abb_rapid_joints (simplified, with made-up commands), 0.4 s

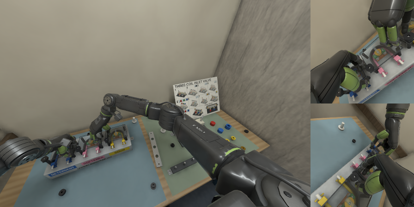R joints 77 0 -78 50 104 -72 -63, 517 106 962, 0 -1 -100, -29 96 0, 26, tips 15 26 124, 24 68 126, 6 67 126, -10 41 66, -22 40 60. L joints 68 63 -77 114 50 -62 51, 499 253 961, 0 -1 -100, -99 12 0, 27, tips 15 -26 124, 24 -67 125, 6 -67 125, -10 -40 66, -21 -39 60. Torso joints 472. Base. Camera 105 -28 1454, 73 -30 -61, -37 -93 0
T_ROB_R: MoveAbsJ [76.8,0.1,-77.7,50.4,104.3,-72.0,-63.0], v10, fine, tool0;
T_ROB_R: g_MoveTo 26.4;
T_ROB_R: Set_thumb [15.1,26.1,124.0];
T_ROB_R: Set_index [23.9,67.5,125.6];
T_ROB_R: Set_middle [6.3,67.3,125.5];
T_ROB_R: Set_ring [-9.6,40.5,66.1];
T_ROB_R: Set_little [-21.5,39.6,59.6];
T_ROB_L: MoveAbsJ [67.8,62.8,-76.8,114.4,50.2,-62.1,51.4], v10, fine, tool0;
T_ROB_L: g_MoveTo 26.7;
T_ROB_L: Set_thumb [15.1,-25.6,124.0];
T_ROB_L: Set_index [23.7,-67.1,125.3];
T_ROB_L: Set_middle [6.3,-67.4,125.2];
T_ROB_L: Set_ring [-9.6,-39.9,66.4];
T_ROB_L: Set_little [-21.5,-38.6,59.8];
Set_torso [472.1];
Set_base [0.0,0.0,0.0];

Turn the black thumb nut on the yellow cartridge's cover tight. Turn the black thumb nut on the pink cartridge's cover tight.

T_ROB_R: MoveAbsJ [75.9,9.4,-80.2,69.0,103.1,-67.9,-53.8], v200, fine, tool0;
T_ROB_R: g_MoveTo 25.8;
T_ROB_R: Set_thumb [15.5,26.0,124.7];
T_ROB_R: Set_index [23.8,66.9,125.1];
T_ROB_R: Set_middle [6.2,66.7,125.6];
T_ROB_R: Set_ring [-9.7,40.6,66.2];
T_ROB_R: Set_little [-21.4,39.6,59.6];
T_ROB_L: MoveAbsJ [68.4,56.3,-77.1,115.0,46.9,-67.3,56.7], v150, fine, tool0;
T_ROB_L: g_MoveTo 26.3;
T_ROB_L: Set_thumb [14.8,-25.5,124.2];
T_ROB_L: Set_index [24.1,-66.9,125.1];
T_ROB_L: Set_middle [6.6,-67.3,125.3];
T_ROB_L: Set_little [-21.3,-38.6,59.9];
Set_base [0.1,0.2,0.0];
